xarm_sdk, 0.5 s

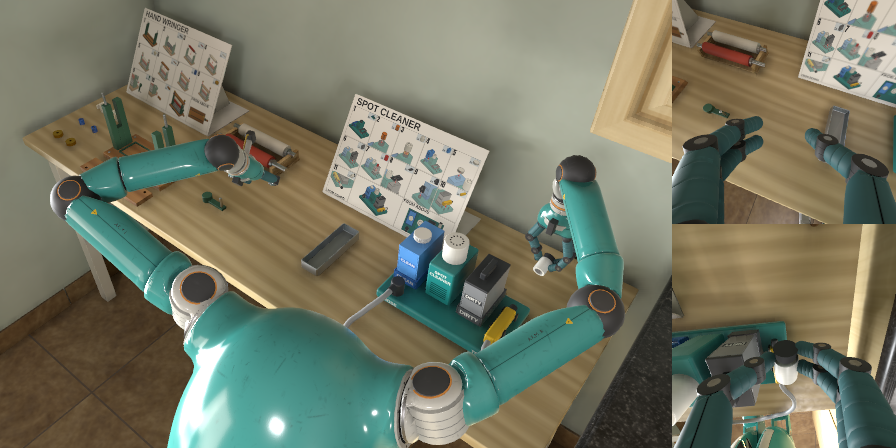R 590 -315 196, -6 1 -100, -25 -97 1, 20, tips 0 -17 145, 12 20 146, -12 20 146. L 489 363 244, 62 7 -78, 10 -99 -1, 46, tips 0 32 145, 12 -31 147, -12 -31 146. Base. Camera -483 -338 1219, 65 33 -69, 46 -89 0
right.set_servo_cartesian([589.5, -315.3, 195.8, 179.5, 3.3, -14.6])
right.set_gripper_position(134)
right.move_thumb(0.0, -17.0, 144.7)
right.move_index(11.5, 19.7, 146.2)
right.move_middle(-11.5, 20.2, 146.2)
left.set_servo_cartesian([488.5, 362.9, 243.7, -179.6, -38.8, 5.5])
left.set_gripper_position(308)
left.move_thumb(0.0, 31.9, 145.0)
left.move_index(11.5, -31.0, 146.8)
left.move_middle(-11.5, -30.7, 146.3)
base.move(0.0, 0.0, 0.0)

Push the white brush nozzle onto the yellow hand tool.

right.set_servo_cartesian([588.2, -315.4, 196.9, 179.5, 3.2, -14.6])
right.set_gripper_position(34)
right.move_thumb(0.0, 15.9, 125.9)
right.move_index(11.5, -7.3, 134.3)
right.move_middle(-11.5, -7.7, 133.3)
left.set_servo_cartesian([487.2, 363.0, 244.4, -179.6, -38.8, 5.6])
left.set_gripper_position(307)
left.move_thumb(0.0, 32.0, 145.0)
left.move_index(11.5, -32.0, 146.7)
left.move_middle(-11.5, -30.9, 146.3)
base.move(13.9, -1.0, 2.8)
